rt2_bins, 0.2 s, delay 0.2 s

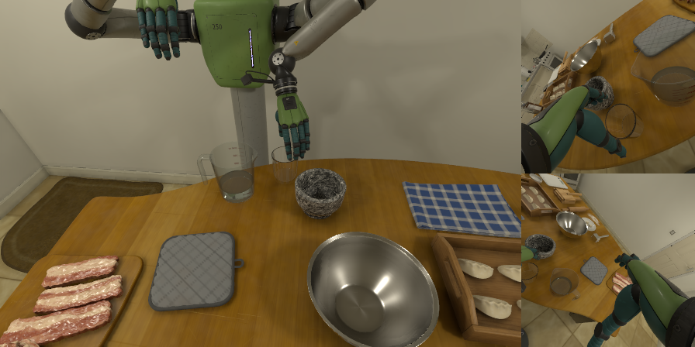R 512 0 405, 0 0 -100, 92 39 0, 96, tips 15 -36 106, 21 130 107, 4 131 108, -13 131 105, -30 124 85. L 456 236 126, 1 1 -100, -93 -38 -1, 96, tips 15 12 123, 21 -106 124, 4 -106 125, -13 -107 122, -28 -104 102. Camera 1100 329 587, -73 -20 -66, -21 98 -7

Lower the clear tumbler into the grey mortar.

0 128 128 128 128 128 128 0 128 128 128 128 128 128 128 128 128 128 128 128 128 128 128 128 127 117 128 128 128 0 128 128 128 128 128 128 128 128 128 128 128 128 128 128 128
